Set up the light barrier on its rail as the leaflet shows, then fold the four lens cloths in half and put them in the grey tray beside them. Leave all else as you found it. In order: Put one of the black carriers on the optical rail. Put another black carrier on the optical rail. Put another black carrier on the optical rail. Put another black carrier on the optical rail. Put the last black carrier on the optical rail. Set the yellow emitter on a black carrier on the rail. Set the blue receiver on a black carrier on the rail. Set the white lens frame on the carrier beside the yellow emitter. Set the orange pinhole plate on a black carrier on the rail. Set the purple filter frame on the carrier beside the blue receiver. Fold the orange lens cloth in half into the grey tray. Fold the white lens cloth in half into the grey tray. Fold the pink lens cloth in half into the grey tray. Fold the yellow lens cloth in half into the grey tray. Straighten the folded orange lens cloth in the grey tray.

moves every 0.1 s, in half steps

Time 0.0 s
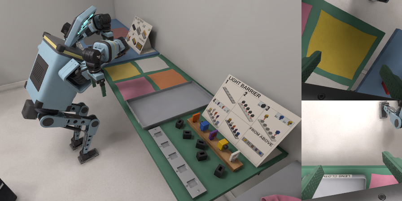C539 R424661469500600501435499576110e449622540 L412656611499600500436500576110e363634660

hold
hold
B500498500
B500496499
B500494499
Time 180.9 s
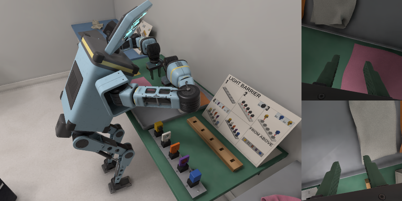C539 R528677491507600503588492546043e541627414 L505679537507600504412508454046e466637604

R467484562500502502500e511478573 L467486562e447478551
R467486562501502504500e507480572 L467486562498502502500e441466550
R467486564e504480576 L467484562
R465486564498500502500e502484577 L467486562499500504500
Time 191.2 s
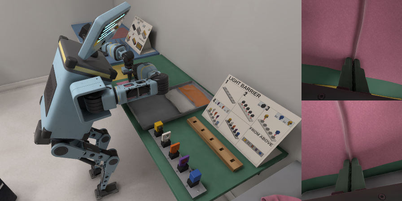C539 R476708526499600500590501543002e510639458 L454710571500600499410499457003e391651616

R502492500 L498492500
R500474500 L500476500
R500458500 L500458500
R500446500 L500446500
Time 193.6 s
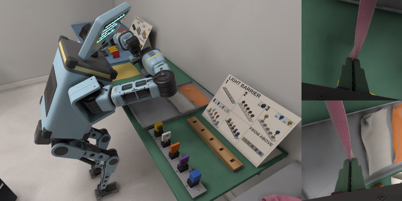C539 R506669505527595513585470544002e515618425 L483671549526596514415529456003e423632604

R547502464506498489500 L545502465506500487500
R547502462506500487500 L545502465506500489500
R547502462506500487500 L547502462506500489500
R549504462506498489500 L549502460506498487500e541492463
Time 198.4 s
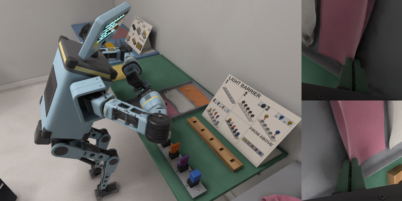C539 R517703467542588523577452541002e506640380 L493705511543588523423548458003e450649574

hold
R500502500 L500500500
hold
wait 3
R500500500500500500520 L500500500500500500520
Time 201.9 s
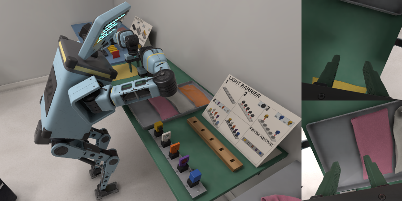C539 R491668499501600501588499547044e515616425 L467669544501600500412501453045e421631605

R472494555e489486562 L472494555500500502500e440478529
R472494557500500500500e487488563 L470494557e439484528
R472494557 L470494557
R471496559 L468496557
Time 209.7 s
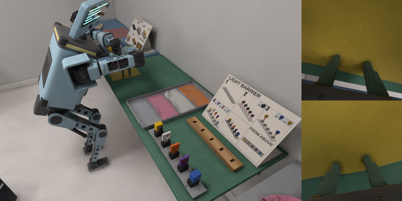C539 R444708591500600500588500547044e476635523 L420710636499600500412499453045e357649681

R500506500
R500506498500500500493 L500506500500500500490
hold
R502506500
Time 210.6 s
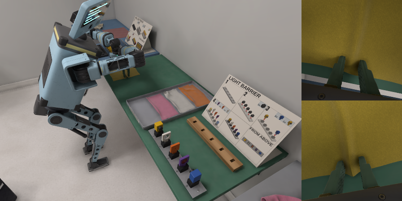C539 R444708591500600500588500547027e476635523 L420710635499600500412499453026e357649681

R502508500498500500493 L500506500498500500495
hold
R500506498
hold
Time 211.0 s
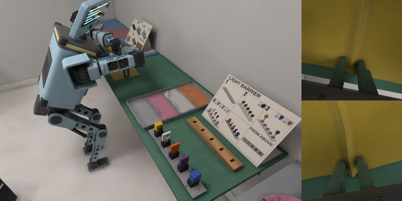C539 R444708591500600500588501547020e476635523 L420710635499600499412499453021e357649681

R500508498500500500495 L500504502500500502494
hold
L498506500
R500506500
R500506500500500500494 L498506500500502500494
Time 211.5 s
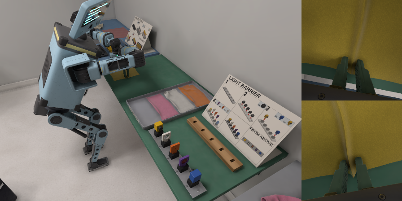C539 R444708591500600500588500547016e476635523 L420710636499600499412499452016e357649681

hold
L498506500500500502500
R502508498
R502508498498500500497 L498506500500500502497
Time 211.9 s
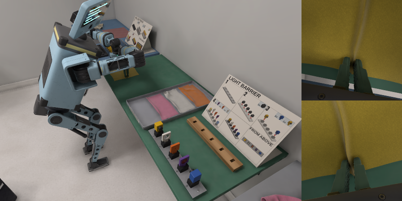C539 R444708591500600500588500547006e476635523 L420710636499600500412499453004e357649681

hold
R502506500 L498506500500500502505
hold
R500508500500500500495 L498506500500500500495
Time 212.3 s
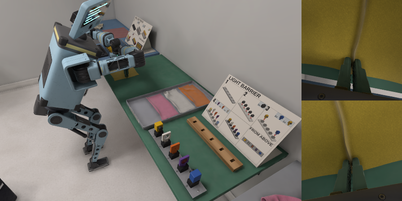C539 R444708591500600500588501547003e476635523 L420710636499600500412499453006e358649681

hold
hold
R502506500
hold
hold
R502508500
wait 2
R502500500 L500500500
R500492500 L500490500
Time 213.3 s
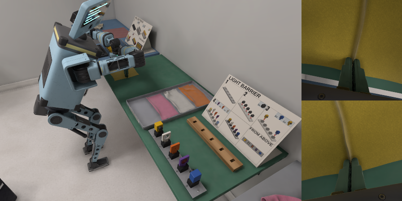C539 R444708591500600500588501547002e476635523 L420710635499600500412499453003e357649681

R500474500 L500474500
R500456500500502500500 L498458500
R500444500 L498444500
R498440500 L500438500
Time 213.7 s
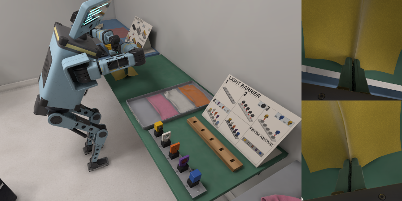C539 R444700591500600500589500546002e476631522 L420701636499600500412499453003e357646681

R498438502 L500438500
R498440500 L500442500
R500444500 L500444500e506474499
R502446500500500498500 L502446498e502472502
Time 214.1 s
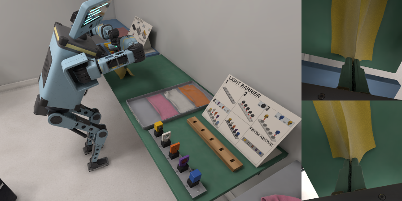C539 R444687591500600500588500547002e476624521 L420688636499600500412499453003e358640681

R509444495501500496500 L511444494502500498500e514472498
R518442487503500495500 L520444487503500495500
R531446477505500493500 L531446477505500491500
R540452470504500489500 L542452471504500489500
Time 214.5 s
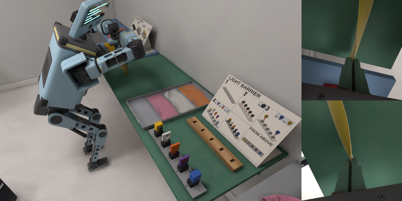C539 R447674588504600502588495547002e476617516 L424676633503600502412504453003e363635680

R544464469504500489500 L546466469506500489500
R546476469506500489500 L545478467506500487500
R545490467506500489500 L546490469506500487500
R542496467504500489500e509490452 L544496469506500489500
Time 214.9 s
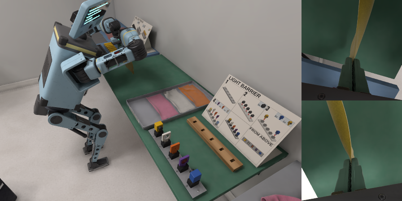C539 R457669581513599507588486546002e479614505 L434670626512599506413514453003e374632676

R542500467504500489500 L542500467506500489500
R543500467506500487500 L543500467506500489500e543490479
R545500467506500487500 L545500467506500489500e543488477
R545498465506500489500 L545498467506500487500
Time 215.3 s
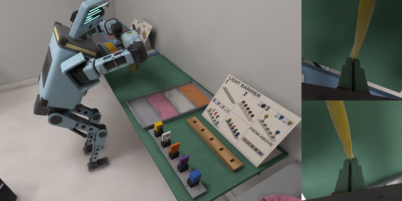C539 R467669574522597511586476545002e480613495 L443670618520597511414522454003e384630671

R545500465506500489500 L547498466506500487500
R547500462506500487500 L547500464506500487500
R549500462506500487500 L549500462506500487500
R551498462506500489500 L549500462506500487500
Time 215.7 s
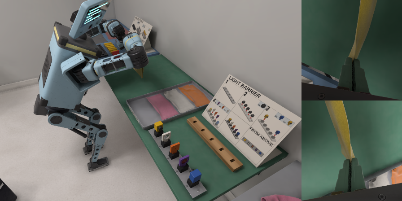C539 R477668566530594516583466544002e481614483 L454670610529595515417533455003e394629665

R550500460506500489500 L550498460506500487500
R552500458506500487500 L552498460508500487500
R552500458506500487500e491506441 L552500460508500487500
R554500455506498487500 L554500457506500487500
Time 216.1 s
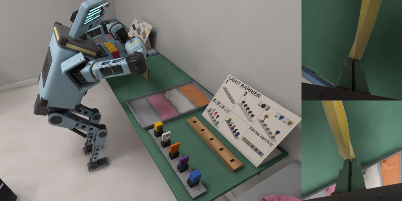C539 R488668557538590520580457542002e480617469 L465670601538590520420543457003e404628656

R554498455506498487500 L554498455506500487500e541492451
R554500455506500487500 L554500457508500487500e539488450
R549500460506500487500 L549500460508500487500
R542498467506500489500 L540498468504500489500
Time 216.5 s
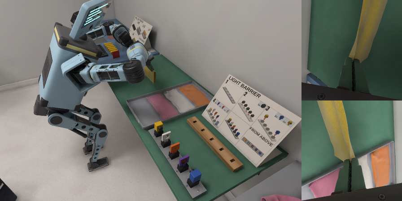C539 R500668547547585525575447541002e477621456 L476670592546585525425552460003e412627645

R529498477505500493500 L529498477503500493500
R516502485501500496500 L518502487503500495500
R509500493 L507500495
hold
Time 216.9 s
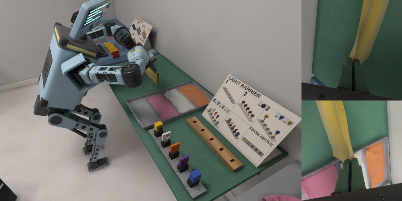C539 R504668544550583526572444540002e475623452 L481670588549583527427556461003e415626640

hold
hold
hold
hold
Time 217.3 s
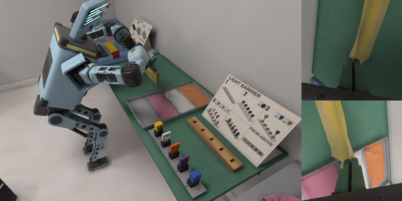C539 R504668544550583526573444540002e475623452 L481670588549583527427556461003e415626641

hold
B500499500
B498496500
B496492500
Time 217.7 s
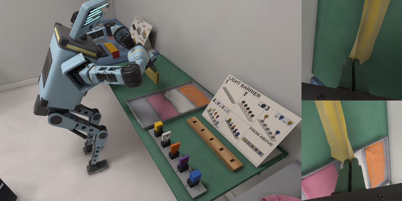C539 R505668543550583526573444540002e475623451 L481670588549583527427556460003e415626640

B495488500
R500500498 B493484500
B491480500
B490476500
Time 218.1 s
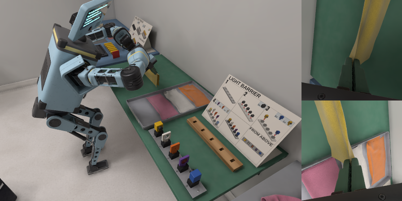C539 R505668536550583526573444540002e476623444 L481670580549583527427556460003e415626633

B489473500
B487470500
B486468500
L500500498 B486466500
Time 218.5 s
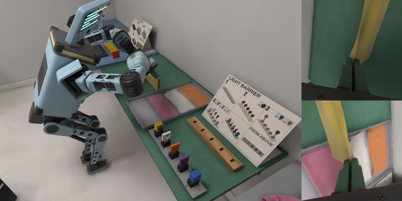C539 R506668522550583526573444540002e477623430 L482670566549583527427556460003e416626619

B485465500
B484464500
B484463500
B484462500
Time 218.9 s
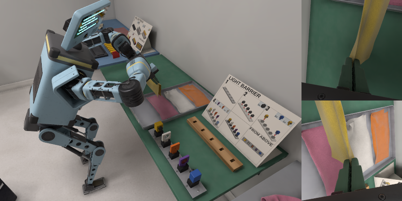C539 R507668504550583526573444539002e478623413 L483670549549583527427556461003e418627601

B484463500
B484463500
B485465500
B486466500
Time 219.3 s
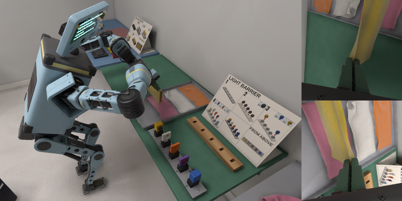C539 R508668487550583526573444539002e479623395 L485670531549583527427556461003e419627584

B486468500
B487471500
B488474500
B490477500
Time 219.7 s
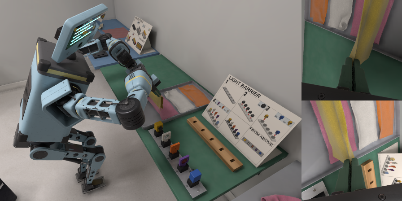C539 R509668472550583526573444539002e480623381 L486670517549583527427556461003e420627569

B492480500
B493484500
B495488500
B497492500
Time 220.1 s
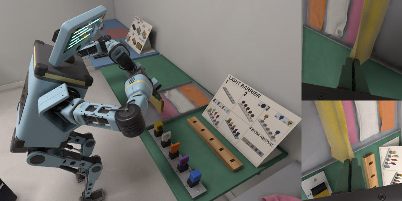C539 R510668464550583526573444539002e481623373 L486670509549583527427556461003e420627561

hold
hold
hold
hold
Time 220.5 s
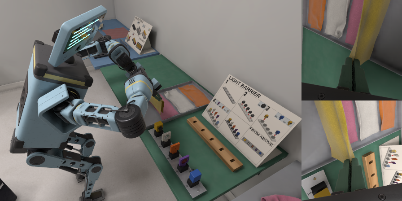C539 R510668464550583526573444540002e481623372 L486670508549583527427556460003e420627561

hold
hold
hold
hold
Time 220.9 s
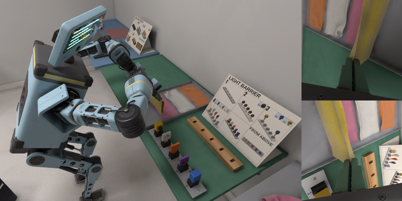C539 R510668464550583526573444539002e481623372 L486670508549583527427556461003e420627560

hold
hold
hold
hold
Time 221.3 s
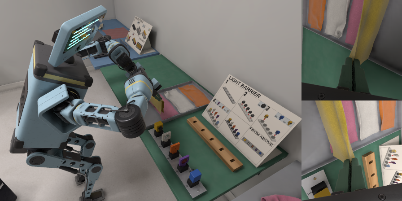C539 R510668464550583526573444539002e481623372 L486670508549583527427556461003e420627560

hold
hold
hold
hold
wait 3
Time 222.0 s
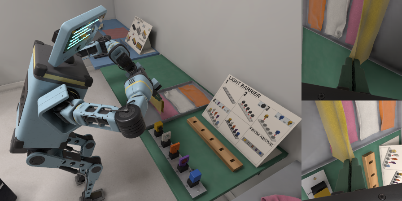C539 R510668464550583526573444539002e481623372 L486670508549583527427556461003e420627560

R500504500 L500504500
R500508500 L500508500
R500516500 L500514500
R500524500 L500520500
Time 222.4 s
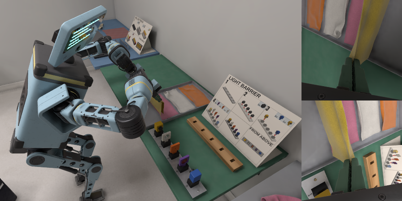C539 R510671464550583526573444539002e481624372 L486672508549583527427556461003e421627561

R498530500 L498526498500500498500
R498532498502500500500 L498530498
R498534498 L498534498
R496536499 L495536497
